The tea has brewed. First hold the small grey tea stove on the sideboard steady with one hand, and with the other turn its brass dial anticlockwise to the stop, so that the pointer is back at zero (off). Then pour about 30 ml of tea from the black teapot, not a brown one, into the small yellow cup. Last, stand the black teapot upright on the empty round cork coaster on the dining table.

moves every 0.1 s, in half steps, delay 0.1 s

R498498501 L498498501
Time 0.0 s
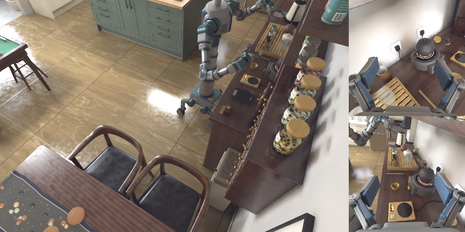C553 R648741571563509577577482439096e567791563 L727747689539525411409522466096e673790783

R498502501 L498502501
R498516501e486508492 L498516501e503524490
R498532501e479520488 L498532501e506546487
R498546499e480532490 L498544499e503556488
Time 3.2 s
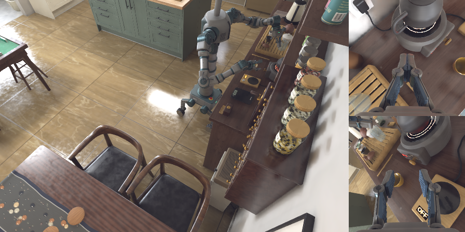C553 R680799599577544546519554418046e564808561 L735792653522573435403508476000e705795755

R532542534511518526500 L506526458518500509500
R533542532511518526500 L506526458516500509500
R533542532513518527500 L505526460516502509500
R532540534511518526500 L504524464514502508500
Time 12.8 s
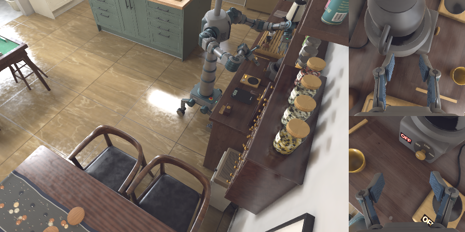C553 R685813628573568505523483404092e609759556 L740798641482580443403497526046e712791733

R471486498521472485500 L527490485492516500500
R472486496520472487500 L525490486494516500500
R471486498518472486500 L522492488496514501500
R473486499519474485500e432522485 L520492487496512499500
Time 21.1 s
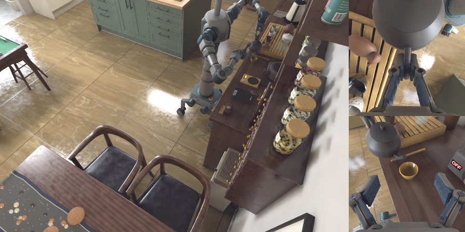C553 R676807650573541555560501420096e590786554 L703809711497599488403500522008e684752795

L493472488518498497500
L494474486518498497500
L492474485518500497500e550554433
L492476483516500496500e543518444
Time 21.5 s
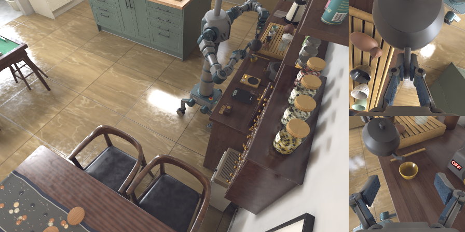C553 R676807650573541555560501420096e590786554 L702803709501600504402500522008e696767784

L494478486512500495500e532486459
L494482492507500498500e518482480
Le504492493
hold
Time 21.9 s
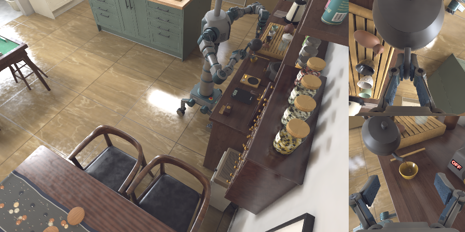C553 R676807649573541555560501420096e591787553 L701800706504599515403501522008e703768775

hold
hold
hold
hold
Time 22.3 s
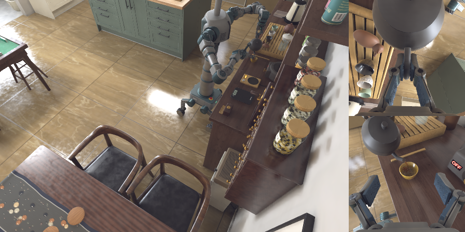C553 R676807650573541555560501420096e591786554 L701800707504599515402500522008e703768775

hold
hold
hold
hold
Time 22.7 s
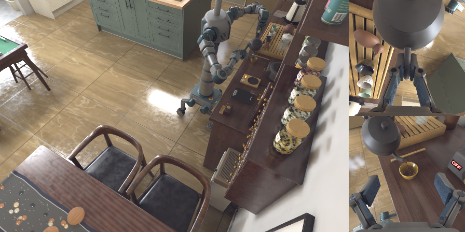C553 R676807650573541555560501420096e591786554 L701800706504599515402500522008e703768775

hold
hold
hold
hold
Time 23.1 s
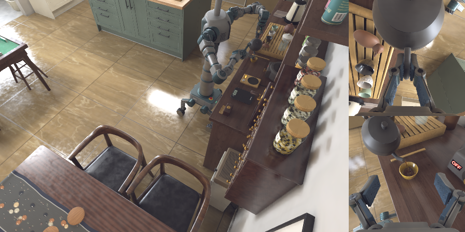C553 R676807650573541555560501420096e591786554 L701800706504599515402500522008e703768775

hold
hold
hold
hold
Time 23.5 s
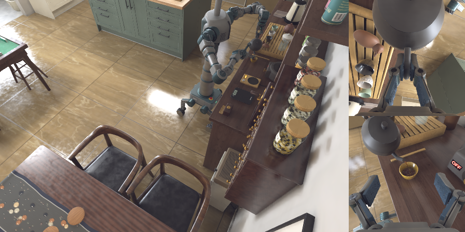C553 R676807650573541555560501420096e591786554 L701800706504599515402500522008e703768775

hold
hold
hold
L498496501
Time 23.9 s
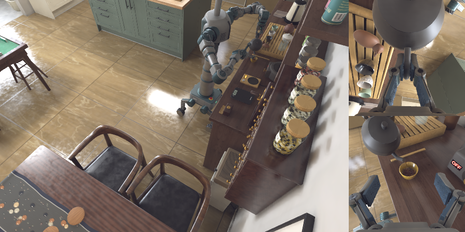C553 R676807650573541555560501420096e591786554 L701800706504599515402500522008e703768775

L500506506489500503500
L503518513478500504500
L501522517474500505500
L501522517474500505500
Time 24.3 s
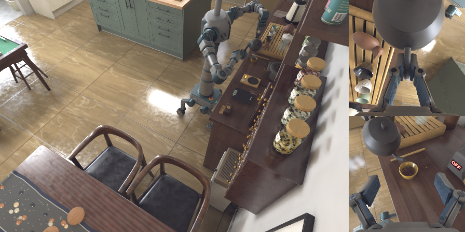C553 R676807649573541555560501420096e591786554 L702803708501600507402500522008e698765782

L501518513474500503500
L502512509476498504500
L510498503479488502500
L520484495482476499500
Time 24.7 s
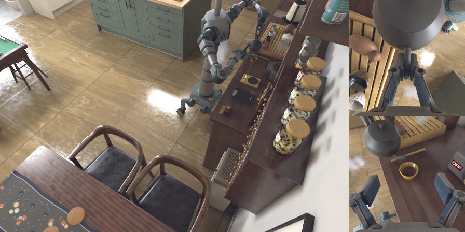C553 R676807650573541555560501420096e590786554 L702808711497599488402500522008e685754795

L524478490484470498500
L524476490484470498500
L526476491484470498500
L526476491484468498500
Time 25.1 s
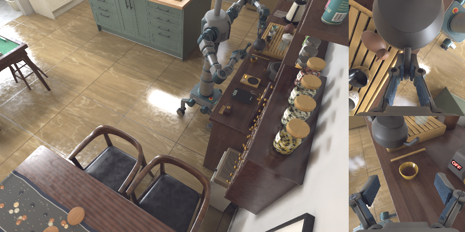C553 R676807650573541555560501420096e590786554 L708805709502597476400503501008e680750798

L524474490484468498500
L524474490482470497500
L526476491482470497500
L523476492485470496500
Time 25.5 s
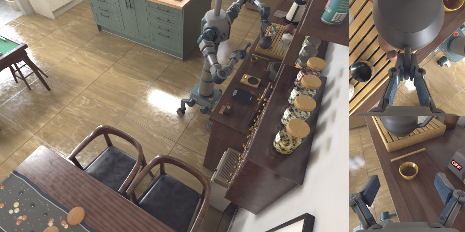C553 R676807650573541555560501420096e590786554 L714801707511594467403503476008e677748799

L521478491487474496500
L517480492486478498500
L514482494488482497500
L510486494490486497500
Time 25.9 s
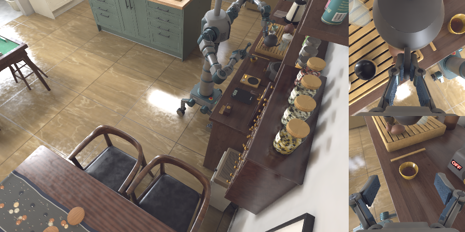C553 R676807650573541555560501420096e590786554 L720797705519590461410501457008e676747800

L503490497494492498500
hold
hold
B500500499
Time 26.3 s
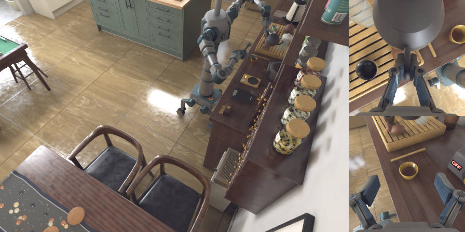C553 R676807650573541555560501420096e590786554 L722796705523588459413500450008e676746800

B497496491
B492489476
L493492496499500498500 B486482461
B481476448
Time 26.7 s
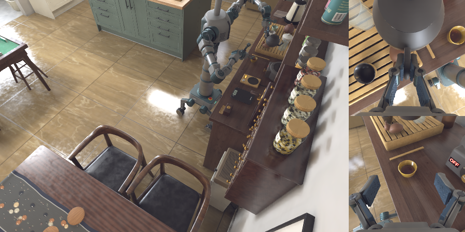C553 R673807647574541553558501418096e583786553 L721797701521588458412499453008e678747796

B477471439
B475470434
L492492498 B476471435
B478474440
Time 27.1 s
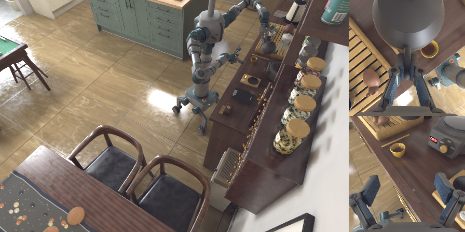C553 R649807629583541539542501409096e544786553 L706796673514588456405500470008e682747776

B481479449
B486485462
B493492479
B498497490
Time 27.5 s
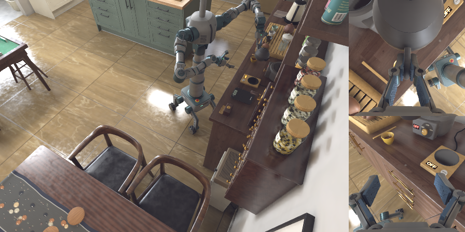C553 R627807618588540526528501404096e514786560 L689795653508589454401501485008e683746759

B500495487
B501488474
B502480459
B502473447
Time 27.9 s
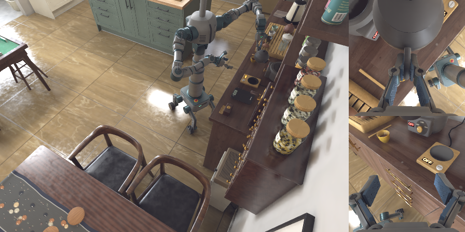C553 R624807615589541520522500403096e506786561 L689797646504588453400499490008e684746751

B502469438
B502468432
B501469430
B501471432
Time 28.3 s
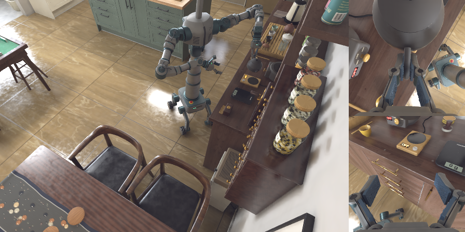C553 R599807597591541504504501400096e472786567 L668796616496589454400500509008e686747719

B501474438
B501478447
B501483459
B501489473
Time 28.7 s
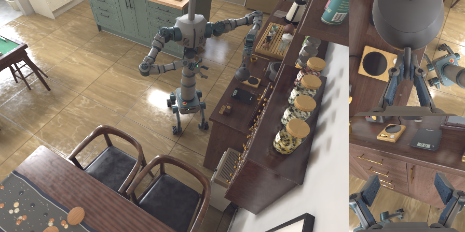C553 R572807585590540487485501401096e445786579 L644796590487589455404500528008e681746690

B500495488
B502497491
B506495482
B511491467
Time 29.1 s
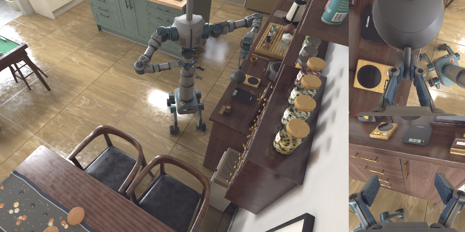C553 R565807583589541481479501402096e437786584 L637796584485588456406500533008e679746681

B516487454
B519483443
B521481435
B523480430
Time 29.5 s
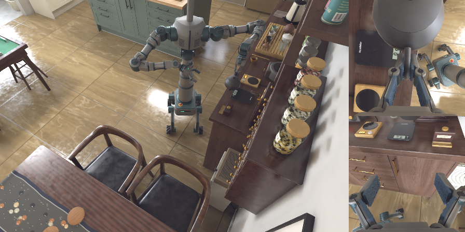C553 R551807572586541470466500406096e422786592 L622796564478588459411499545008e675747654

B523480428
B522481430
B520483436
B518486445
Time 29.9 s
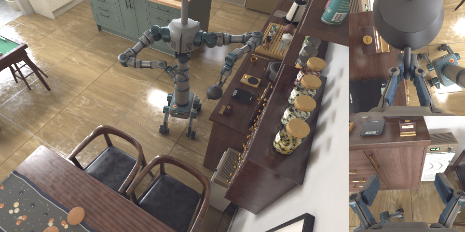C553 R520807562578541452447501415096e400786608 L588796538471589464423500564008e661747614

B514489455
B510492468
B505496483
B503499492
